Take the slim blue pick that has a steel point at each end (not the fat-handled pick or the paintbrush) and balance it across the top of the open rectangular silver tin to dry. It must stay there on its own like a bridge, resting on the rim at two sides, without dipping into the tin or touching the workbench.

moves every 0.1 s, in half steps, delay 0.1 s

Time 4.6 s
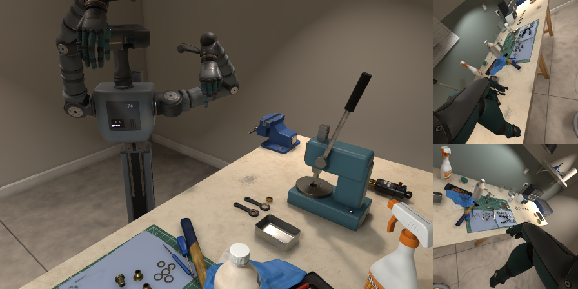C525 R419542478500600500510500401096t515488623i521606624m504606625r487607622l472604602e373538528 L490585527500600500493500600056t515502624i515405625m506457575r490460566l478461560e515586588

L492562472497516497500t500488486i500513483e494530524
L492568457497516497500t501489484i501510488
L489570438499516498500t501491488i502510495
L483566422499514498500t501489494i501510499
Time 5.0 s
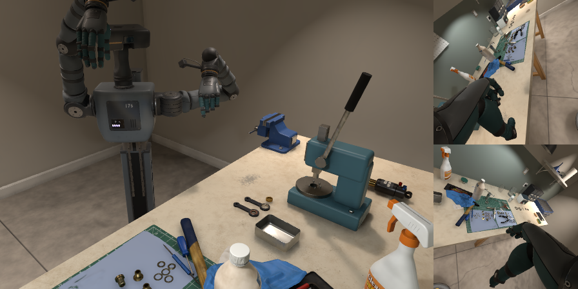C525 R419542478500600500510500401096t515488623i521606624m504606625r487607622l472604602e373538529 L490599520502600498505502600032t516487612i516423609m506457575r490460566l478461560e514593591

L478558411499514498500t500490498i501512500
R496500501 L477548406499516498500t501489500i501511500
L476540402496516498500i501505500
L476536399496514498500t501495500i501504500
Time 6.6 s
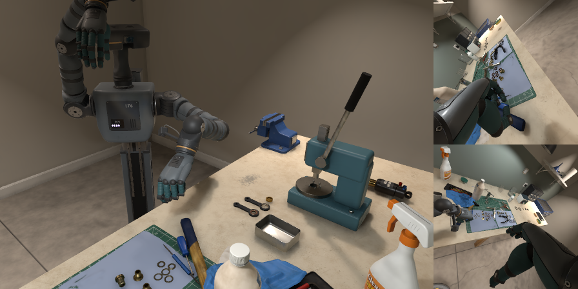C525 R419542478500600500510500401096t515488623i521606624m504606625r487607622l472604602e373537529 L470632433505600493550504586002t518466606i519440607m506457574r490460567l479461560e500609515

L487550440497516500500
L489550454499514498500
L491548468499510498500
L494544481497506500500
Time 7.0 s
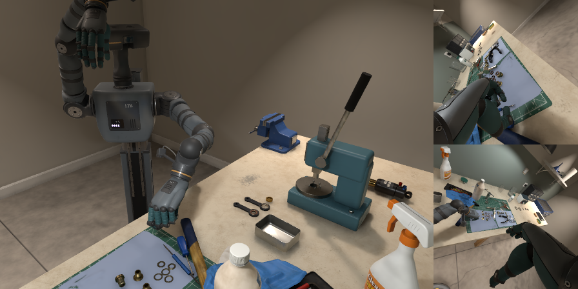C525 R419542478500600500510500401096t515488623i521606624m504606625r487607622l472604602e373537529 L467643419505600491560504580003t518466606i519440607m506457574r490460567l479461560e487609505

L496538490
L497530497
L497520500
L498510501
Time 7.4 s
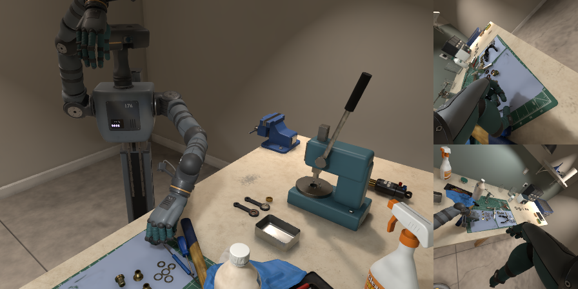C525 R419542478500600500510500401096t515488623i521606624m504606625r487607622l472604602e373537529 L467651415505599490562505578003t518466606i519440607m506457574r490460567l479461560e482611503

hold
hold
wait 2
L497498505
L495496507
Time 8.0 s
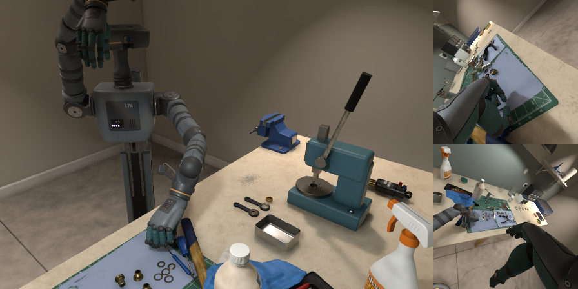C525 R419542478500600500510500401096t515488623i521606624m504606625r487607622l472604602e373537529 L467653415505599490562505578003t518466606i519440607m506457574r490460567l479461560e481611502

L495496510
L497498508
hold
hold
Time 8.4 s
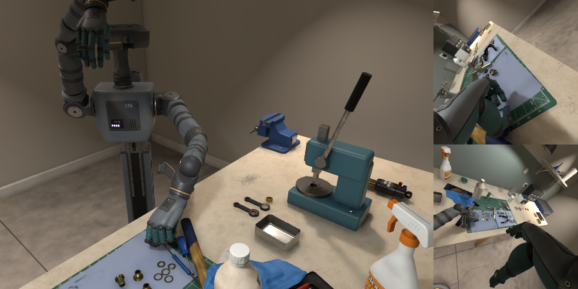C525 R419542478500600500510500401096t515488623i521606624m504606625r487607622l472604602e373537529 L467652416505599490562505578003t518466606i519440607m506457574r490460567l479461560e483612503

hold
L497500503
L500502500503500500500
L502504499
L502504499503500500500
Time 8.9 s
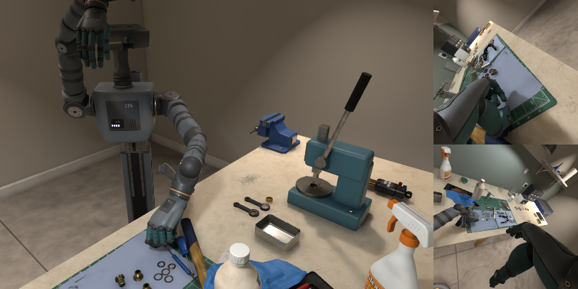C525 R419542478500600500510500401096t515488623i521606624m504606625r487607622l472604602e373537529 L467653415505600491562504578003t518466606i519440607m506457574r490460567l479461560e481611502

L500504500
L498506504
L498508507
L498510507
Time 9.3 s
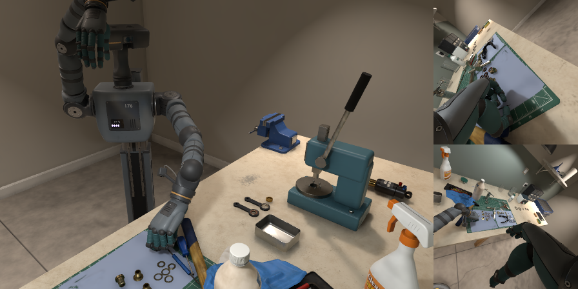C525 R419542478500600500510500401096t515488623i521606624m504606625r487607622l472604602e373537529 L467655414504600493562503578003t518466606i519440607m506457574r490460567l479461560e478610501

L497510505
L495510504
L497512505i499500501
L497498505t500500501
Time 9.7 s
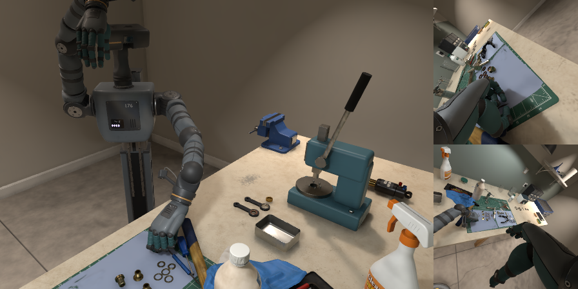C525 R419541478500600500510500401096t515488623i521606624m504606625r487607622l472604602e373537529 L467656414504600492562504578002t518466606i519440607m506457574r490460567l479461560e478610501

hold
hold
hold
hold
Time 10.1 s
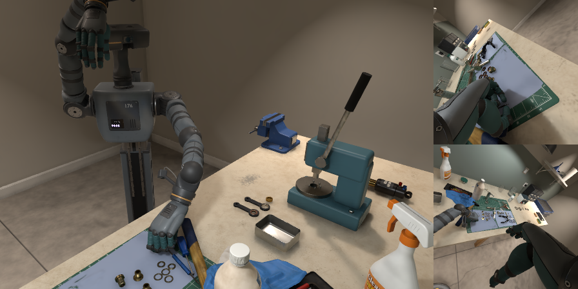C525 R419542478500600500510500401096t515488623i521606624m504606625r487607622l472604602e373537529 L467656414504600492562503578002t517466606i518441608m506457574r490460567l479461560e478610501

hold
hold
L498498504
Li499499501
L497498505t500501500
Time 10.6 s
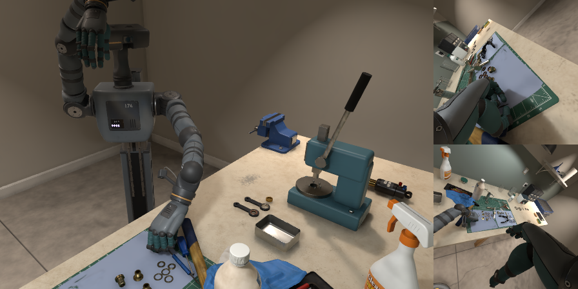C525 R419542478500600500510500401096t515488623i521606624m504606625r487607622l472604602e373537529 L467656414504600492562503578002t517466606i518440608m506457574r490460567l479461560e478610501

hold
hold
hold
Lt500497500i500503500
Lt500495500i501505500
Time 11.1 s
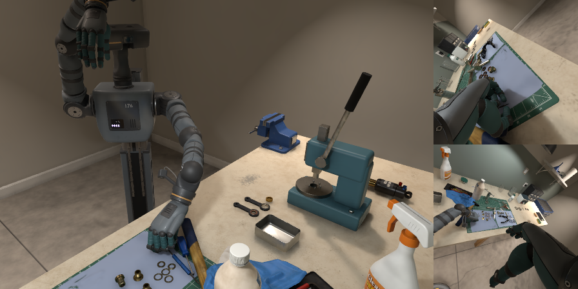C525 R419542478500600500510500401096t515488623i521606624m504606625r487607622l472604602e373537529 L467656414504600492562503578003t517466606i518440608m506457574r490460567l479461560e478610501

Li501505500
Li501506500
Li500506499
Lt500499500i500506499
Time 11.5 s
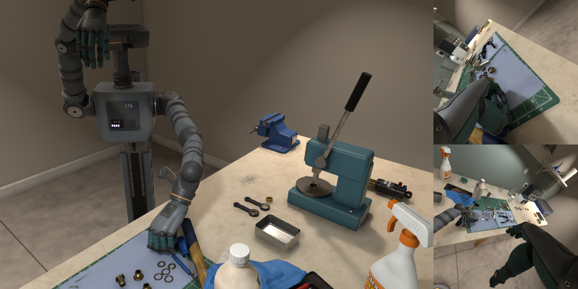C525 R419542478500600500510500401096t515488623i521606624m504606625r487607622l472604602e373537529 L467656414504600492562503578000t517462606i519445609m506457574r490460567l479461560e478610501

Lt500497500i501505498
Lt500500499i500501499
Lt501496497i501504497m500500499r500500498l500500499
Li501505497m500500497r500500497l500500498
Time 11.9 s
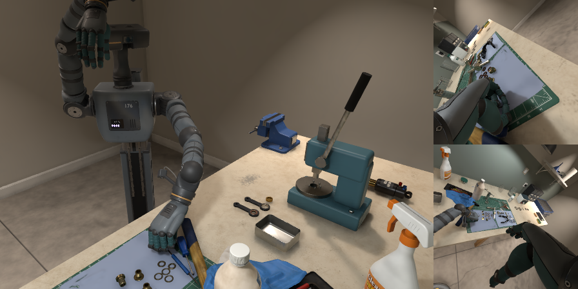C525 R419542478500600500510500401096t515488623i521606624m504606625r487607622l472604602e373537529 L467656414504600492562503578000t517461606i519448608m506457574r490460567l479461560e478610501

Ll500500497
Lm500500497r500500498
Lr500499498l500499498
hold
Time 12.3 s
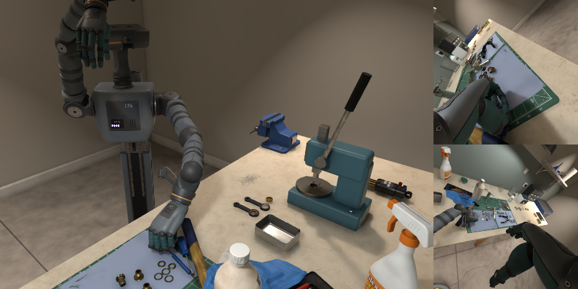C525 R419542478500600500510500401096t515488623i521606624m504606625r487607622l472604602e373537529 L467656414504600493562503578000t518461605i519448608m506456571r490460563l479461557e478610501

hold
L495498510
L492496512
L489492515
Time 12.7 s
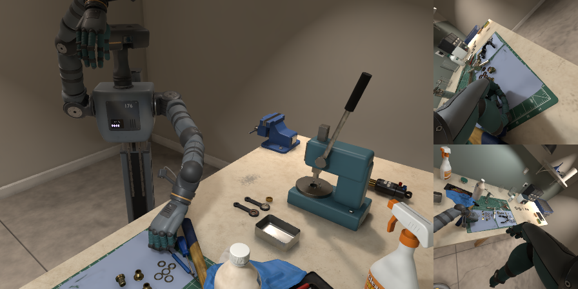C525 R419542478500600500510500401096t515488623i521606624m504606625r487607622l472604602e373537529 L467656415504600493562503578000t518461605i519448608m506457570r490459562l478460556e479611501

L487488516
L491480513
L492470509
L494460505
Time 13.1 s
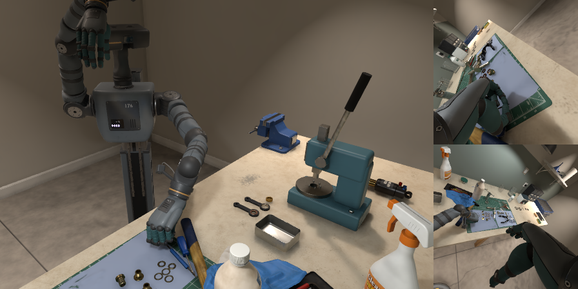C525 R419542478500600500510500401096t515488623i521606624m504606625r487607622l472604602e373537529 L466653417505600492562503578000t518461605i519449608m506457570r490459562l478460556e483613503

L494458505
L495462504
L498470504
L498482504
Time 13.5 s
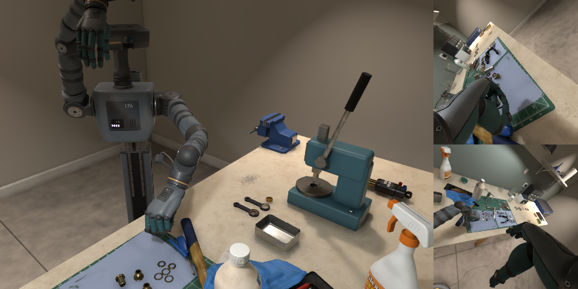C525 R419542478500600500510500401096t515488623i521606624m504606625r487607622l472604602e373537529 L465645417504600492562503578000t518461605i519449608m506457570r490459562l478460556e483609503

hold
hold
hold
hold
L504490505497492500500
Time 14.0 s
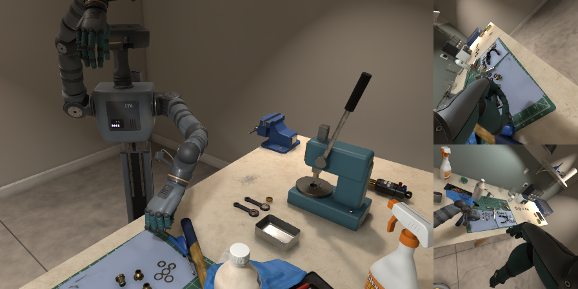C525 R419542478500600500510500401096t515488623i521606624m504606625r487607622l472604602e373537529 L465643417504600492562503578000t518461605i519449608m506457570r490459562l478460556e483608503

L512480505497482500500
L526470506494472500500
L538466504493466501500
L548470503493464501500
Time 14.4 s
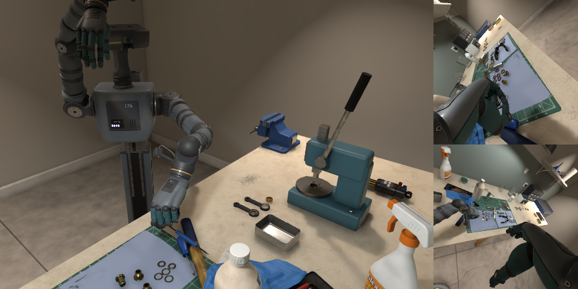C525 R419542478500600500510500401096t515488623i521606624m504606625r487607622l472604602e373537529 L470638417506599490549506587000t518461605i519449608m506457570r490459562l478460556e487608505

L551474504493464501500
L552478505494464500500
L554482504494464500500
L554486504492464499500
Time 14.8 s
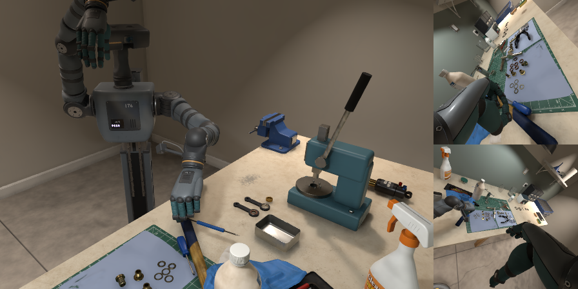C525 R419542478500600500510500401096t515488623i521606624m504606625r487607622l472604602e373537529 L482633418508599487523511597000t518461605i519449608m506457570r490459562l478460556e493608509

L554488504492464499500
L554490504494464500500e511492509
L554492504494464500500
L556494504492464499500t501496498m500500498r500500499l501500499
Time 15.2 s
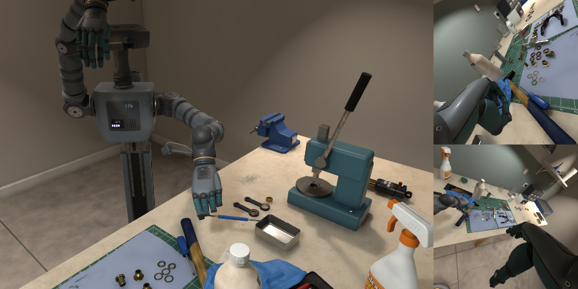C525 R419542478500600500510500401096t515488623i521606624m504606625r487607622l472604602e373537529 L495631418512598485495516599000t518461605i519449608m506457570r490459562l478460556e497607512

L556498504492464499500
L555500503494464500500
L554502504494464500500t500495498i501506497r500500499
L554504504493464498500t500494497i501506496m500500499r500499498l500500499
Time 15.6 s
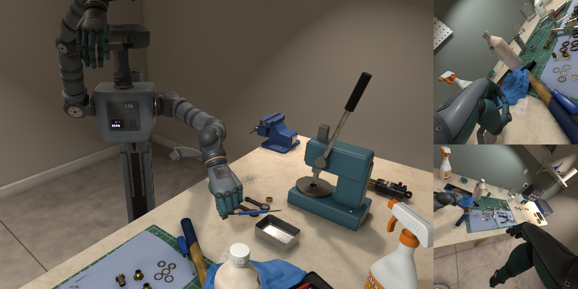C525 R419542478500600500510500401096t515488623i521606624m504606625r487607622l472604602e373537529 L508631418516597484468521593000t518461605i519449608m507457568r490459561l479460555e499607513

L554510504493464498500
L552514502493464501500t501493497i501507496m500499498
L552518502493462501500
L548522503493464498500
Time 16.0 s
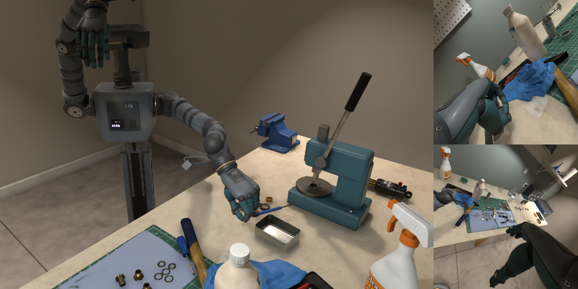C525 R419542478500600500510500401096t515488623i521606624m504606625r487607622l472604602e373537529 L521634418520597484444525579000t517461606i519449608m507456567r490458560l479460554e497607512

L541530504493466498500t502492496i502508495r499500499l500499499
L531538505494470500500
L522540504496478498500t502491495i502509494m500500499r500499498
L511536504497488500500
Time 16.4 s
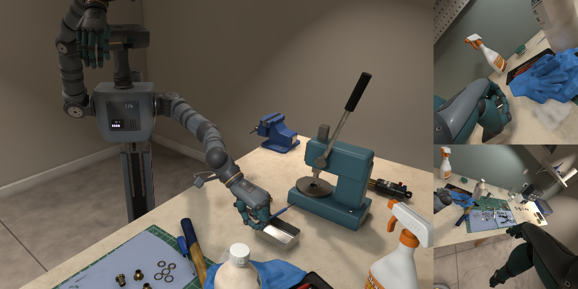C525 R419542478500600500510500401096t515488623i521606624m504606625r487607622l472604602e373537529 L530641418524596485427528562000t518460606i519449608m507456566r490458559l478459553e492608508

L503530503t501494497i501506496
L500520506t501496498i501504497m500500501r500501501
L497510505m500501502r500501502l501501501
hold
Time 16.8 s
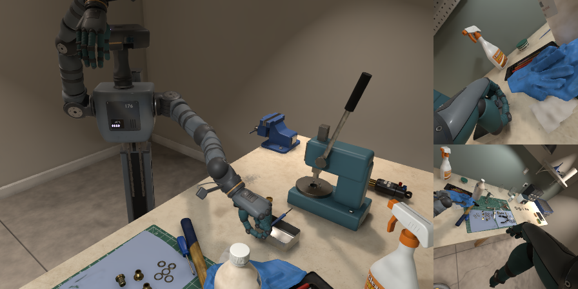C525 R419542478500600500510500401096t515488623i521606624m504606625r487607622l472604602e373537529 L532647417524596485424529559000t518460606i519449608m507456566r490458558l478459553e490610507

L495498504m500500502r500501502l500501502
hold
hold
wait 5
L497498505497500503500
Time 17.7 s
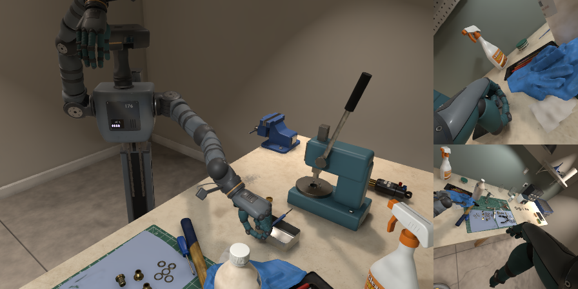C525 R419542478500600500510500401096t515488623i521606624m504606625r487607622l472604602e373537529 L532648417524596485425529559000t518460606i519449608m507456568r490459561l478460555e490611507

L497500505492500507500
L497500505492500507500
L500500506495500507500
hold
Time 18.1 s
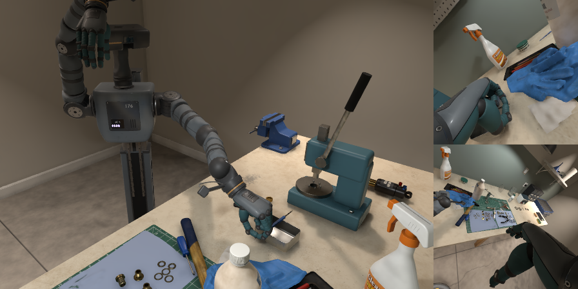C525 R419542478500600500510500401096t515488623i521606624m504606625r487607622l472604602e373537529 L531648417520596481423528558000t518460606i519449608m507456568r490459561l478460555e492612509

L497498505498500501500
hold
hold
hold
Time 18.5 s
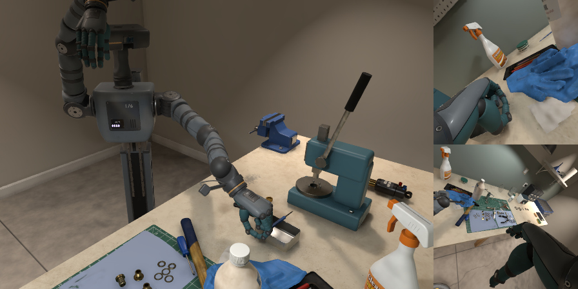C525 R419542478500600500510500401096t515488623i521606624m504606625r487607622l472604602e373537529 L531648418519596480423527558000t518460606i519449608m507456568r490459561l478460555e493612509

hold
L497500503
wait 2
Lt500497498i500503498m500500501r500500501
Lt500499500i500501500r500500501
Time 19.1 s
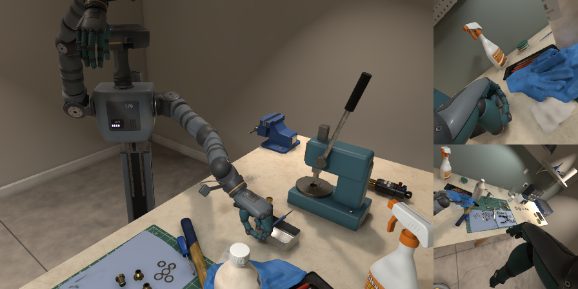C525 R419542478500600500510500401096t515488623i521606624m504606625r487607622l472604602e373537529 L531648417519596480423527558000t518460606i519449608m507456568r490459561l478460555e492612509

Lt500501500i500499500m500500499r500500499
Lt500502500m500500499r500500499
Lt500502500i500498500
Lt500503500i500497500
